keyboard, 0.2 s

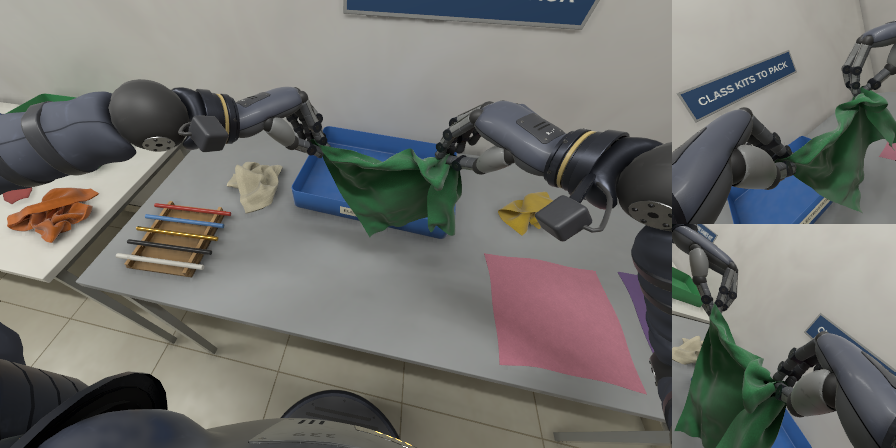R 166 255 321, -29 82 49, -42 -57 71, 0, tips 15 44 122, 22 57 125, 4 56 124, -13 53 121, -28 55 109. L -26 265 363, 57 81 14, -56 51 -65, 0, tips 14 -41 125, 21 -51 126, 4 -48 125, -13 -47 122, -27 -49 110. Base. Head 10 52. Camera 642, 0 79 61, 100 0 0

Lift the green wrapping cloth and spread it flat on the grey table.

R> d2 s1 q1 L> a2 r16 i5 q1 j2
